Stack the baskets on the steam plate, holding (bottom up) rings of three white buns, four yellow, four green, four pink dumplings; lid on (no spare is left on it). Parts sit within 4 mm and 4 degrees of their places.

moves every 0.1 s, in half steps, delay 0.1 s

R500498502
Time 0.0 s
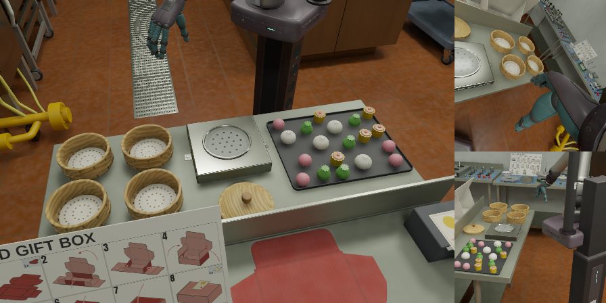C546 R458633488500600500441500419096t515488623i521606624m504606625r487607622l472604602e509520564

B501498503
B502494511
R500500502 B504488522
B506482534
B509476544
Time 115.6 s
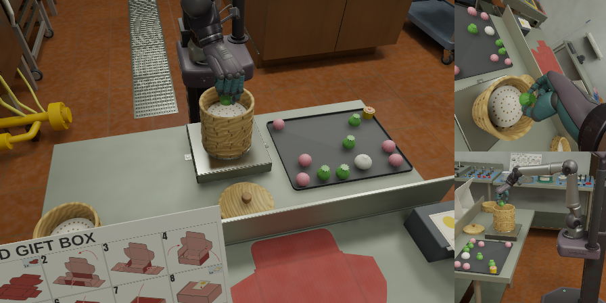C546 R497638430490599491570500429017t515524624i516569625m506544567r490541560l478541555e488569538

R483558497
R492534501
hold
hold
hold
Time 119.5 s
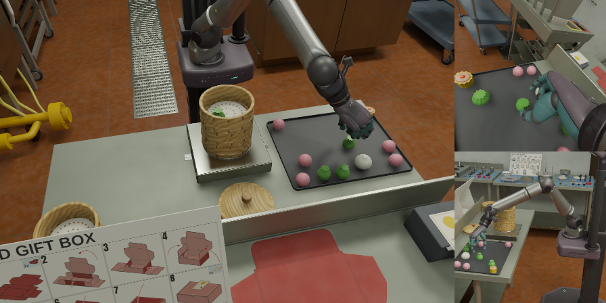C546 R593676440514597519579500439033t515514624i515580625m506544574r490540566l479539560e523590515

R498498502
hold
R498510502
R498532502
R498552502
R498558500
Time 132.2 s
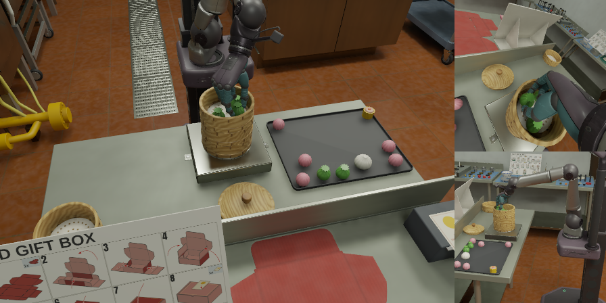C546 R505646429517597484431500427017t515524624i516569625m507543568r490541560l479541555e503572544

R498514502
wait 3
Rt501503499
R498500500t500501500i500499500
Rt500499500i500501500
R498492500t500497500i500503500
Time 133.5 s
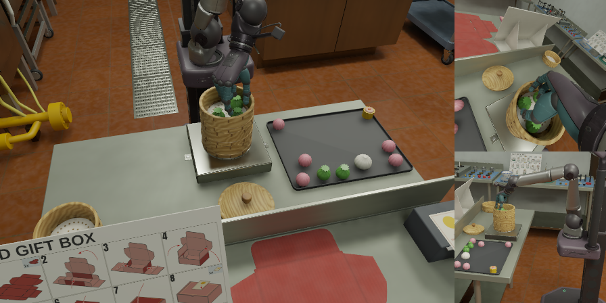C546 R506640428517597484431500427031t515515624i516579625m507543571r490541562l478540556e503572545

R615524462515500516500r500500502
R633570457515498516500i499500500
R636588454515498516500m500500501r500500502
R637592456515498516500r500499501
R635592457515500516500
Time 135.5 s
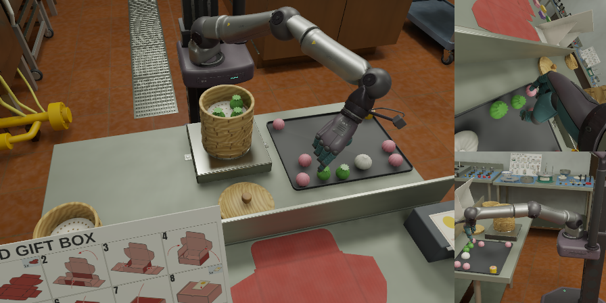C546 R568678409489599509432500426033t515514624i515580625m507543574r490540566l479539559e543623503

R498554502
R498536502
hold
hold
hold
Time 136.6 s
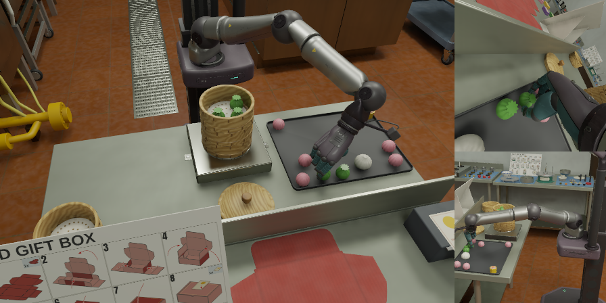C546 R568686409489599509432500426019t515523624i514570626m507543574r490540566l479539559e545625503

Rt500503499i501494498m500500497r500500497l500500498
R496482503t501506499i501494499l500500497
R494454503m500500497r500500497
R489414506t501506499m500500497l500501498
R479382510m500500497r500501498l500501498
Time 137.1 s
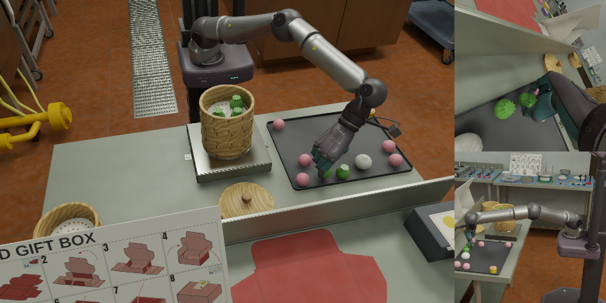C546 R568683409489599509432500426018t515522624i515568626m507543571r490540562l479539556e544624503

R462362517
R443358524
R423368533m500501499r499501499e472410551
R406382542500502500500e468404564
R389400549e462400575
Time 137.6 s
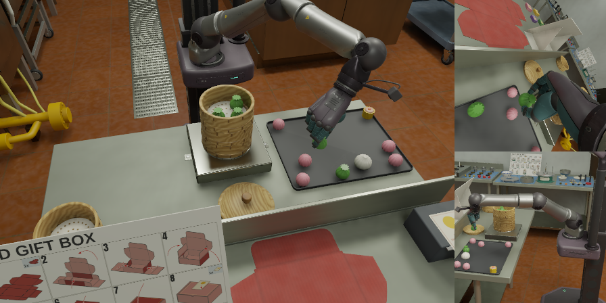C546 R558656413490599509432500426018t515523624i515568626m507544568r490541560l479540555e539610508

R376416556e453400581
R368428557e445406580
R364436560e438414577
R362440560
R362440560
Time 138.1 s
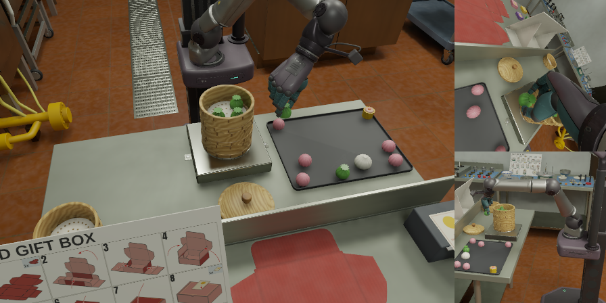C546 R533639424490599509432500427018t515523624i515568626m507544567r490541560l478540555e529589525

R360446560
R360454562
R362482562
R372520556502502500500
R394558546
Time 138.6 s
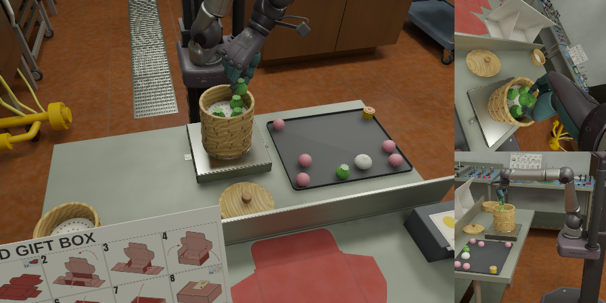C546 R504631436490599509432500427018t515524624i515568626m507544567r490541560l478540555e511575540

R428584531
R459588519
R479576510
R491554506
R494530503
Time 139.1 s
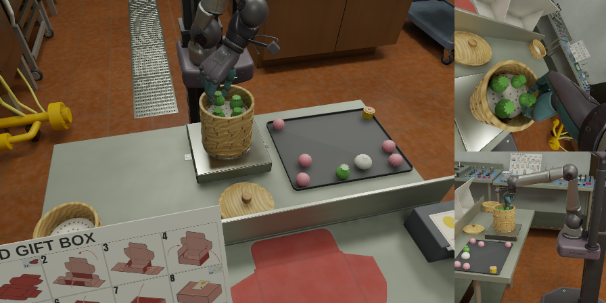C546 R492646441490599510431500427017t515524624i515568626m507544567r490541560l478540555e504572544

hold
hold
R498500502
hold
hold
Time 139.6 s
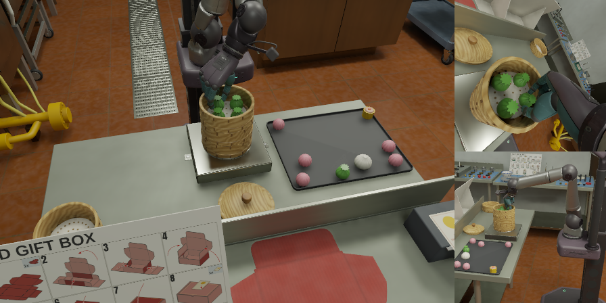C546 R492649441490599510431500428017t515524624i515568626m507544567r490541560l478540555e505573543

hold
Rt500502500i500497500
R498500500t499500500i500500501
Rt500498500i500502500
R498494502t500496500i500504500
R498472502t500490500i500512499m500500502r500500501l500500501
R498446502m500499503r500500502l500499502
R496430503t500495500i500506499m500499505r500500503l500499504
R496430503i500501500m500500504l501499503
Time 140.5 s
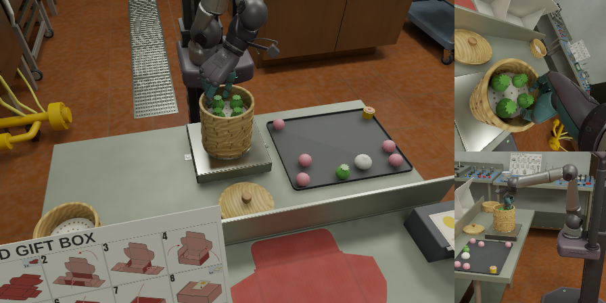C546 R492646441490599510431500427032t515515624i515579625m507544569r490541561l478540556e504572544

R496452503m499500503r500500502l501500502
R496474501r500500502
R498490500m500500501l500500501
Rr500499501
Rr500499501
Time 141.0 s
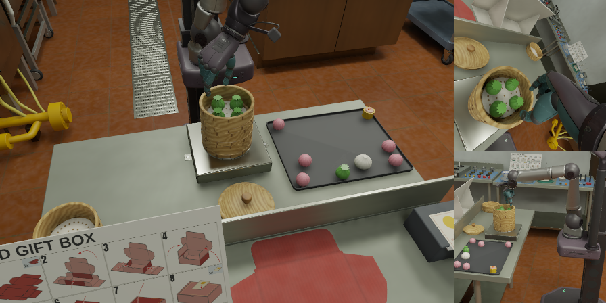C546 R492637441490599510431500428033t515513624i515580625m506543574r490541565l479539559e501571545

hold
Ri500502500m500500501
Rt500494501i501508501m499501512r500500503l501500501
Rt500485501i503514501m498510532r499502527l501498514
Rt500479499i505520499m498539546r498528551l499510538
Rt500481498i505518498m498559536r496554550l494541546
Rm500550516r499562525l492562527
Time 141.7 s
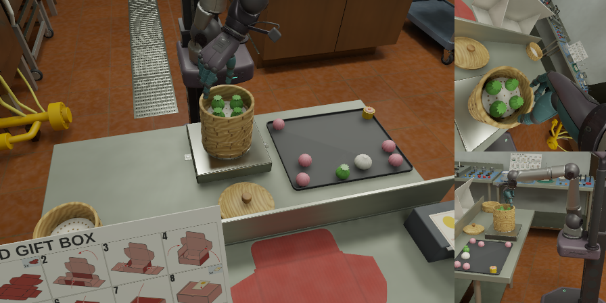C546 R492637441490599510431500428061t515499625i518595626m504556609r489543597l480537578e501571545

Rm500523501r500533505l495549504
Rm500508499r501517498l499523494
Rl500509496
hold
Rm500501500r500502499l500503499
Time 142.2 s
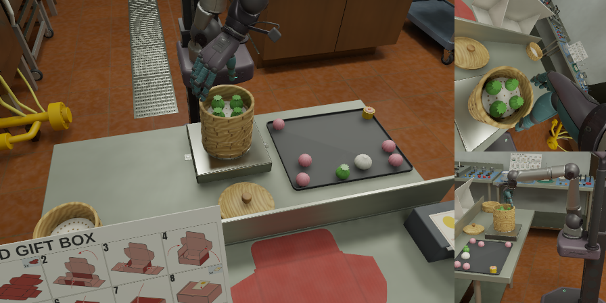C546 R492637441490599510431500427096t515488623i521606624m504605625r488605622l472601604e501571545

Rl500502499
R494496499t500510501i500492501m500493500r500495500l500496502
R479482483498500500500t500516501i500484501m500488500r500488500l500491505
R459468462496500501500t500515501i500486501m500488500r500488500l500492504
R432474434492500501500t500512500i500488500m500488500r500489500l501493503
R408492412490502502500t500513500i500488500m500488500r500488500l501492502
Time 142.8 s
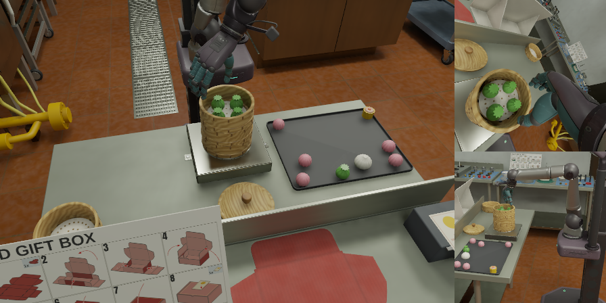C546 R490634439490599509431499427076t515502624i521591625m504595625r488596622l472595607e502571544

R393512398490502504500t500513500i500489500m500488500r500488500l500490502
R386526394489502504500t500505500i500494500m500488500r500489500l500487501
R386532392489502504500t500503500i500495500m500495500r500495500l500495500
R386536392486502502500t500502500i500496500m500495500r500495500l500496500
R386536392486502502500t500503500r500496500l500497500
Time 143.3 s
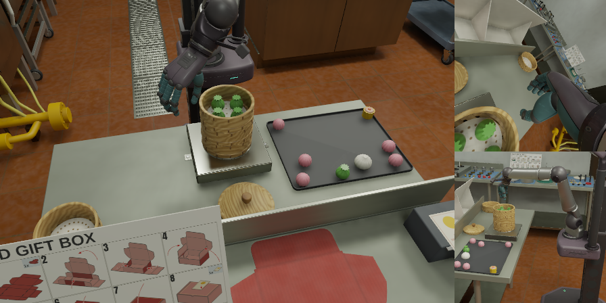C546 R470636419488599503430494429047t515515624i521578625m504577625r488579622l473580609e507577526

R386538394486502502500t500501500m500499500
R386538394487502504500t500504500i500497500m500499500
R386538394489502504500t500502500i500499500
R386540392489502504500t500501500i500501500
R388542393486502502500
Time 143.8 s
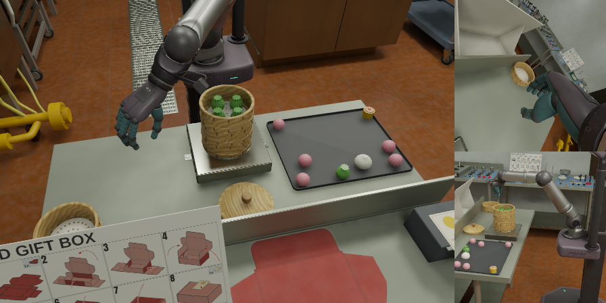C546 R447644396485599496429486430039t515520624i521573625m504575625r488576622l473577609e502587503

R391552395486502502500i500501500
R398560400486502502500
R410574414488502502500
R427584429488502502500
R451586453490502502500
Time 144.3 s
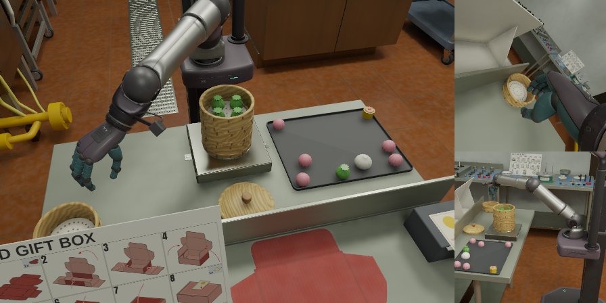C546 R425655374483598488429480433040t515519624i521575626m504575625r488576622l473577609e487604482

R473578472492502503500
R488552488
R497526496
R500508500498500500500
hold
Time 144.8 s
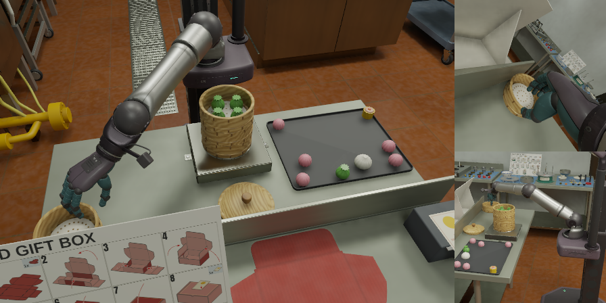C546 R418669367482597484428476435040t515519624i521575626m504575625r488575622l473577609e483614476

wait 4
R501498504
hold
hold
R500498502
hold
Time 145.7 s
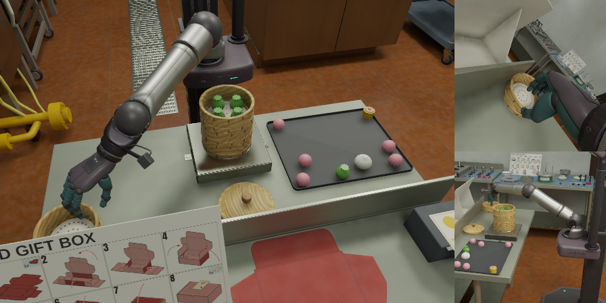C546 R419669367482597484428476435040t515519624i521575626m504575625r488575622l473577609e483614476

hold
R502528502t500505500i500495500m500495500r500495500l500496500
R503556504
R503574504t500505500i500494500m500495500r500495500l500496500
R500568502t500501500i500499500m500500501r500496500l500495500
R500546502t500505499i500497499m500499500
Rt500503500i500498500m500497500
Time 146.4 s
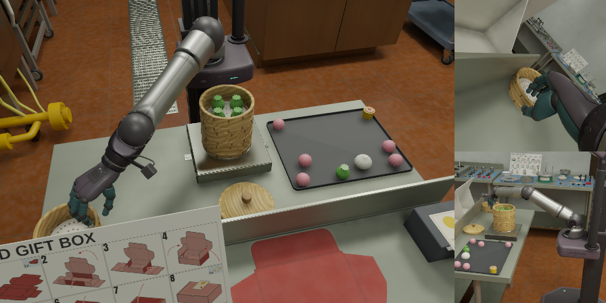C546 R419679367482597484428476435030t515524624i521569626m504569625r488569622l472572609e485617474

Rt500503499i500497499m500498499
Rt500503500i500497500m500498500
Rt500499500i500500501
hold
Rt500503500i500495500m500495500r500495500l500495500
Ri500493500m500495500
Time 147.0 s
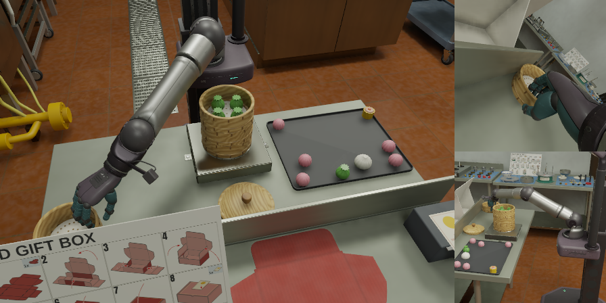C546 R419682367482597484428476435024t515527624i521566626m504566625r488568622l472569609e485619473

Ri500493500m500495500r500494500l500494500
Rt500503501i500494500m500495500r500494500l500494500
Ri500493500m500495500r500494500l500494500
Rt500504500i500493499m500494500r500494500l500494500
Rt500506500m500494500r500494500l500494500
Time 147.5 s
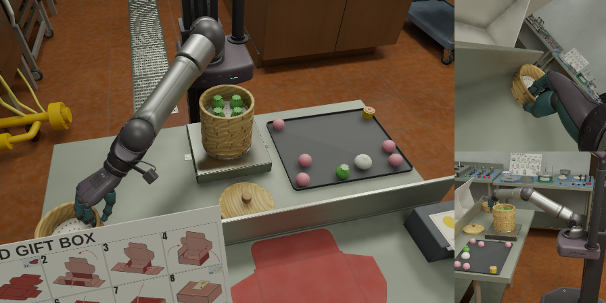C546 R419682367482597484428476435010t515532625i521556626m504558626r488558622l472559610e485619473

Rt500502499i500498499m500494499r500494500l501499500
Rt500506498i500495498m500499499r500493500l501498499
Rt500514495i499490496m500499498l500498499
Rt501522492i499487495m500498498l499499500
Rt501524491i499486494m500497498r500496498
